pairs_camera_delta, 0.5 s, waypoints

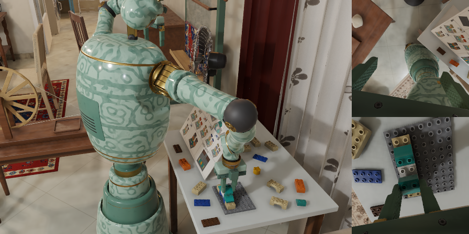R 203 277 1264, 0 87 49, 97 -11 19, 31. L -105 -369 1577, 1 87 50, 65 37 -66, 110. Base. Camera 932, -1 -87 -49

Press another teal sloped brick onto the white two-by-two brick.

R: position x=-1 y=+11 z=+6 rotation rx=+0.0 ry=+0.0 rz=+0.0 grip=-31 | L: position x=+0 y=+0 z=+0 | base forward=+0 left=+0 turn_left=+0.0
